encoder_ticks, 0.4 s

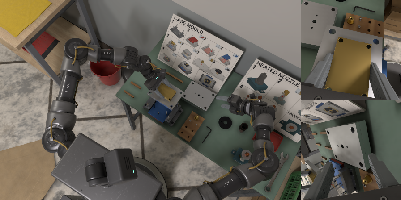R joints 90 38 -107 62 -40 48 -42, 665 -238 110, 6 76 -64, -5 -64 -77, 60. L joints 100 28 -112 95 -29 25 -106, 556 38 147, -6 -70 -71, -100 8 0, 61. Torso joints 707. Base. Camera 82 -179 1347, 30 20 -93, 51 -86 -2
3073,2479,831,2755,1593,2595,1569,60,3188,2370,769,3133,1721,2330,845,61,707,0,0,2048

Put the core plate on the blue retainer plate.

3071,2481,833,2759,1595,2592,1569,60,3179,2394,778,3245,1731,2246,879,51,708,0,0,2048
